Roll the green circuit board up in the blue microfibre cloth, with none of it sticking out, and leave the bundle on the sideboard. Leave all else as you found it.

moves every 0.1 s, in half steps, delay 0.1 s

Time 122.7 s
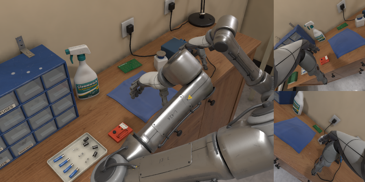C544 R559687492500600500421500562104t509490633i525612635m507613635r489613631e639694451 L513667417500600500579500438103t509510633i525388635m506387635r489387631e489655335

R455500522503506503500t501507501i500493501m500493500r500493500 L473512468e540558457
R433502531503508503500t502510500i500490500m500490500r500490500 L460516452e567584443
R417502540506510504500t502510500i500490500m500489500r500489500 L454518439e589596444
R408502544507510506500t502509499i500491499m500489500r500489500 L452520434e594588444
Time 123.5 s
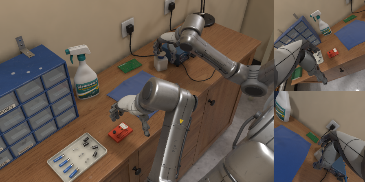C544 R527689508496600506429493570070t512508634i525594636m506593635r489594631e619687461 L495675396501600500579499438103t509510633i525388635m506387635r489387631e513680314

R407502547508510508500t500501500i500499500 L451520436
R404504546508510508500t500502500i500499500m500499500e438456529 L451518436
R406506545508510508500t500499500e444450537 L451518436
R416514547508510508500e444452526 L452520438
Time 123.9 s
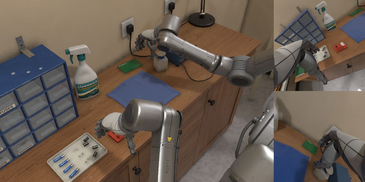C544 R506690518493599510436487575065t512511634i525592636m506592635r489593631e605678466 L484679382501600500579499438103t509510633i525388635m506387635r489387631e517678296

R424524546506508508500 L455518441
R436532538e449460509 L464514452
R447536534e462458518 L475510467
R463536531502502504500e470466517 L488504483
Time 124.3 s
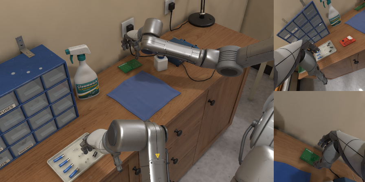C544 R490696526491599513439484578065t512510634i525592635m506592635r489593631e593669470 L475683371501600500579499438103t509510633i525388635m506387635r489387631e522674283

R478530525
R490516513
hold
hold
